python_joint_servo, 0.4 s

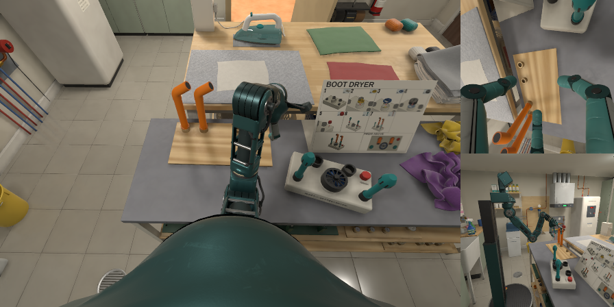R joints 7 32 129 -24 -105 -161, 531 -105 1076, 32 -9 -94, -71 64 -30, 77, tips 0 -47 152, 40 23 152, -40 23 152. Torso joints 673. Base. Camera 100 0 1555, 55 1 -84, 1 -100 0
arm.servo_j([0.121, 0.558, 2.252, -0.412, -1.828, -2.817])
arm.gripper.move(0.077)
arm.move_thumb(0.000, -0.047, 0.152)
arm.move_index(0.040, 0.023, 0.152)
arm.move_middle(-0.040, 0.023, 0.152)
torso.move(0.673)
base.move(0.000, 0.000, 0.000)

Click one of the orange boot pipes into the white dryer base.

arm.servo_j([-0.094, 0.586, 2.159, -0.454, -1.703, -2.765])
arm.move_middle(-0.041, 0.023, 0.152)
